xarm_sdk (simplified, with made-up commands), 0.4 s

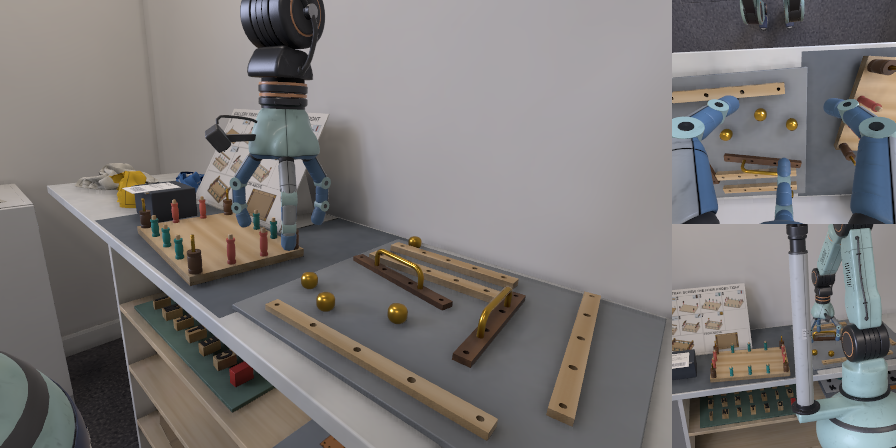R 340 34 131, 0 1 -100, 54 84 1, 104, tips 0 -64 147, 50 29 147, -50 29 147. Base. Camera 33 -362 284, 69 66 -30, 70 -71 3
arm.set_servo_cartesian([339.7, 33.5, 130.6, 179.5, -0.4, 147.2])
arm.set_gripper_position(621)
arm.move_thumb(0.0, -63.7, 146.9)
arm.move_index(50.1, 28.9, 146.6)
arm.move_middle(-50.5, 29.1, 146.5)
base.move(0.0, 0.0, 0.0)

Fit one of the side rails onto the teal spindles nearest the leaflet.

arm.set_servo_cartesian([326.8, -60.8, 109.1, 179.8, 0.0, 150.0])
arm.set_gripper_position(442)
arm.move_thumb(0.0, -51.0, 146.9)
arm.move_index(34.4, 19.5, 141.7)
arm.move_middle(-34.8, 19.8, 141.6)
base.move(-0.2, -0.1, 0.0)
